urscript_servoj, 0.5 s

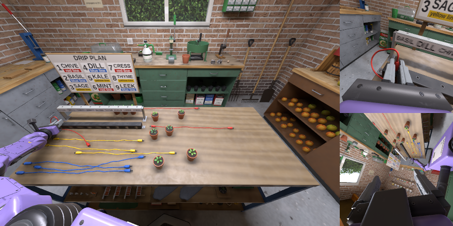R joints 146 82 101 88 96 132 -97, 311 -366 561, 37 78 -51, -89 14 -44, 94. L joints 101 90 35 51 -118 29 -144, 439 868 57, 85 46 -26, 48 -88 0, 13. Torso joints 704. Base. Head 15 42. Camera 131 22 606, 72 19 -67, 26 -97 0
servoj([2.5478, 1.4384, 1.7665, 1.5324, 1.6829, 2.3021, -1.6967]) # right
rq_move(0) # right
servoj([1.7668, 1.5777, 0.6175, 0.8873, -2.0586, 0.4993, -2.5129]) # left
rq_move(218) # left
set_torso([0.704])
set_base([0.000, 0.000, 0.0000])
set_head([0.2634, 0.7340])

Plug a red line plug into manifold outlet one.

servoj([2.5472, 1.4391, 1.7664, 1.5345, 1.6844, 2.2996, -1.6950]) # right
servoj([1.7605, 1.5709, 0.6104, 0.8809, -2.0389, 0.5148, -2.5245]) # left
rq_move(175) # left
set_base([0.000, 0.000, 0.0004])
